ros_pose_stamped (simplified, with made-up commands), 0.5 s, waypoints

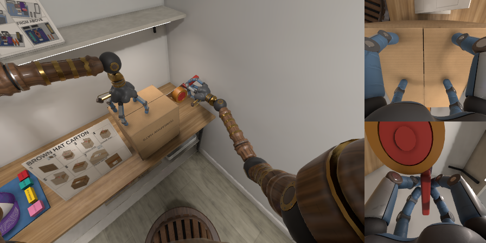R 932 -218 275, 85 52 0, 26 -43 87, 23, tips 0 -23 176, 21 5 175, 6 20 176, -18 -4 175. L 696 171 327, 1 0 -100, 23 97 0, 156, tips 0 88 179, 88 0 179, 0 -88 179, -87 0 179. Base. Camera 113 -15 907, 61 -11 -78, -18 -98 0
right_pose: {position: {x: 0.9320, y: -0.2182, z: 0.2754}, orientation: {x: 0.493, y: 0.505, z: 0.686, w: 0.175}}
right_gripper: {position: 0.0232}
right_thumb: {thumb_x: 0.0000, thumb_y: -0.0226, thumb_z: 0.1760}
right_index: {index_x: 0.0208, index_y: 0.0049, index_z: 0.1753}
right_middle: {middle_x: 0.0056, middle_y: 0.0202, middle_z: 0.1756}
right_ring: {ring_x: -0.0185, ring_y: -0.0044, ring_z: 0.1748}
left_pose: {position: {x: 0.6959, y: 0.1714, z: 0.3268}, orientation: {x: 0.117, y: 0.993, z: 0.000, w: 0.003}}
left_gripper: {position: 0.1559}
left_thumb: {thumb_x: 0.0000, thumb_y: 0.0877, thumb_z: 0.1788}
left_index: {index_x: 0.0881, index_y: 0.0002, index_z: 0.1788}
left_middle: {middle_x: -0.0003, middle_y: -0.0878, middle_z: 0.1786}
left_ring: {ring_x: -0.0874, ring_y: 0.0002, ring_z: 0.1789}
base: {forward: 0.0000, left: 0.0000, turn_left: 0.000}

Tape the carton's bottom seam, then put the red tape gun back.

right_pose: {position: {x: 0.9310, y: -0.2161, z: 0.3156}, orientation: {x: 0.494, y: 0.505, z: 0.687, w: 0.172}}
right_gripper: {position: 0.0080}
right_thumb: {thumb_x: 0.0030, thumb_y: 0.0022, thumb_z: 0.1593}
right_index: {index_x: -0.0052, index_y: -0.0171, index_z: 0.1565}
right_middle: {middle_x: -0.0176, middle_y: -0.0073, middle_z: 0.1563}
right_ring: {ring_x: 0.0046, ring_y: 0.0169, ring_z: 0.1588}
left_pose: {position: {x: 0.6953, y: 0.1718, z: 0.3233}, orientation: {x: 0.113, y: 0.994, z: 0.001, w: 0.003}}
left_gripper: {position: 0.1556}
left_thumb: {thumb_x: 0.0000, thumb_y: 0.0878, thumb_z: 0.1787}
left_index: {index_x: 0.0876, index_y: -0.0023, index_z: 0.1793}
left_middle: {middle_x: -0.0004, middle_y: -0.0882, middle_z: 0.1787}
left_ring: {ring_x: -0.0884, ring_y: 0.0021, ring_z: 0.1785}
base: {forward: 0.0000, left: 0.0002, turn_left: 0.000}
